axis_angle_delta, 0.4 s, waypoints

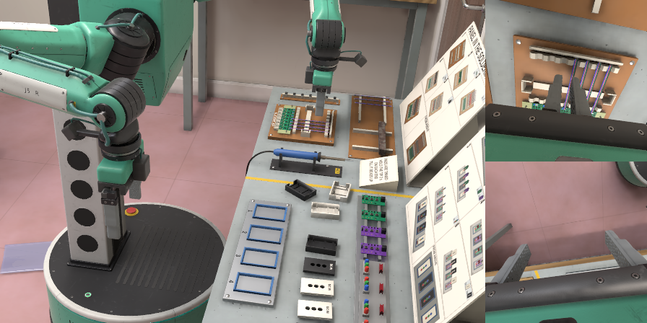R 207 -661 928, 0 0 -100, 0 100 0, 110. L 516 14 828, 0 0 -100, 0 -100 0, 13. Base. Camera 542 -1580 1621, -12 85 -52, 99 16 3

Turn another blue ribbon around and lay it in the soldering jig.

right position: 0.0 0.0 0.0; rotation: -0.85 -0.53 -0.01 0.1
left position: 10.8 11.2 0.3; rotation: -0.09 0.85 0.53 0.1
base: 0.0 0.0 0.0
